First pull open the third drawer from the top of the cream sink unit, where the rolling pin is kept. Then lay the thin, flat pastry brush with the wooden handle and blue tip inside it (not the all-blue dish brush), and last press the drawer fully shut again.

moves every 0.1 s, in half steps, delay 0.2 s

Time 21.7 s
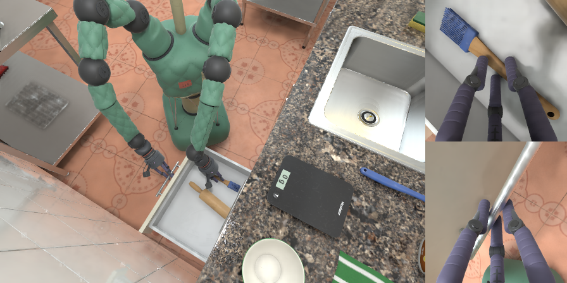C567 R444771319556565448420528447019e396651382 L505773316544587476420525446028e502658389

hold
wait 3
L498472504
L497444506500500500507
L495402508498506500500
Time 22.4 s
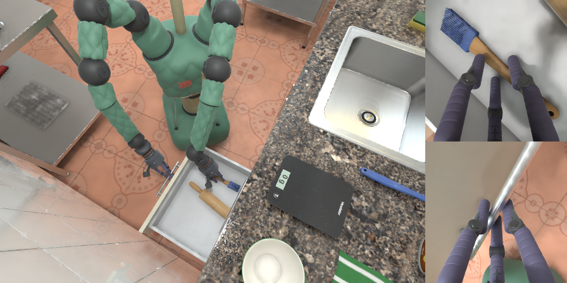C567 R444771319556565448420528447019e396651382 L505773316544587476420525446034e502658389

L495376514498512498528
L506360528498520498500
L520360544498526498536e543348534
L542374567498530500500e563354551
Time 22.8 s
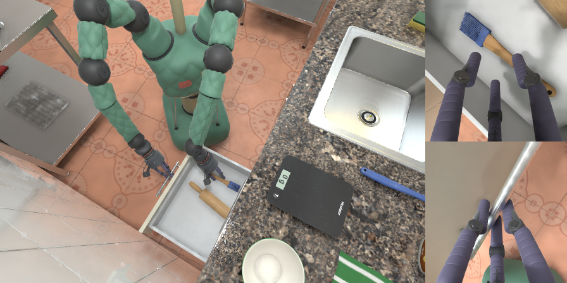C567 R444771319556565448420528447019e396651382 L504759317543586473418525448054e503647390

L561396585500530500500e575368562
L579426602502524500500
L585448607504518500500
L576468596504512500500
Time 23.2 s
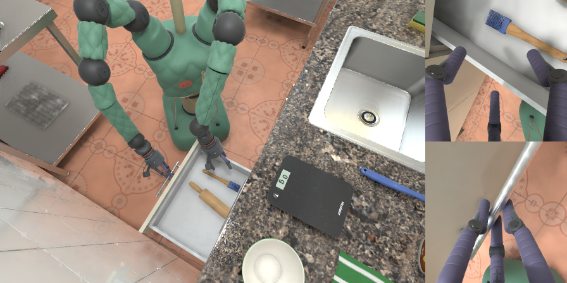C567 R444771319556565448420528447019e396651382 L510740327538586465411524462081e511623397

L563480577504506502500
L540490549
L522494526
hold
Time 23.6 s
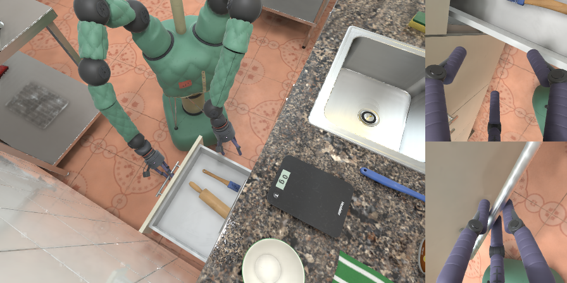C567 R444771319556565449420528447019e396651382 L521735341536586464408525468081e522612408

hold
hold
hold
hold
hold
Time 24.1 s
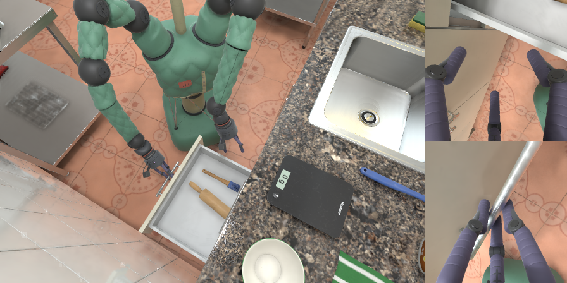C567 R444771319557565449420528447019e396651382 L523735343536587465409525468081e525610409

L502496502
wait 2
R514494497
R531494487
R556494473
R577494459
R596494450
R609494441
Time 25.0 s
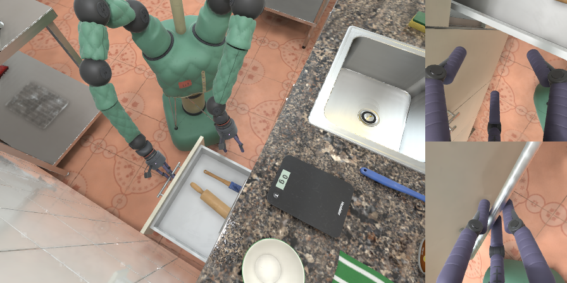C567 R446771317556565449420528447019e398651381 L523734343536587465409525468081e525610409

R619494436
R625494433
R625494433
R625494433
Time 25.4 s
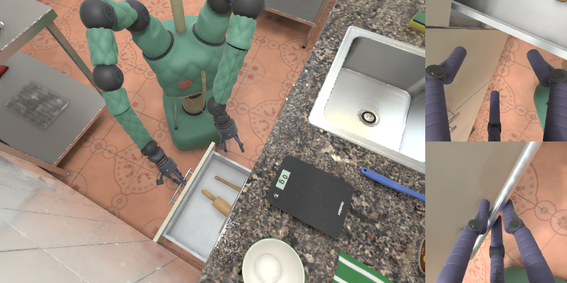C567 R462771308556565449420528447019e409654377 L523734343536587465409525468081e525610409

R623494433
R623494433
R623494431
R623494433
